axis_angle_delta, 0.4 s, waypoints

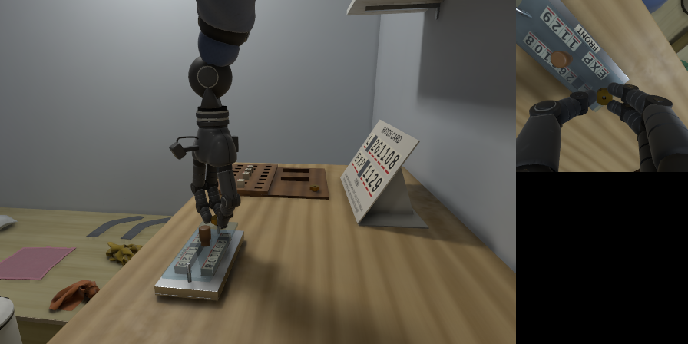R 281 -652 863, 0 0 -100, 71 71 0, 15, tips 0 -19 176, 15 18 178, -15 19 177. Base. Camera -299 -848 1122, 94 18 -27, 19 -98 -1

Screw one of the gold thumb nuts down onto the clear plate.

position: 0.0 0.2 0.1; rotation: 0.00 0.00 -1.00 45.5; gripper: 0.0; thumb: 0.0 0.7 -0.3; index: 0.0 -0.6 -0.2; middle: 0.0 -0.7 -0.2
base: 0.0 0.0 0.0
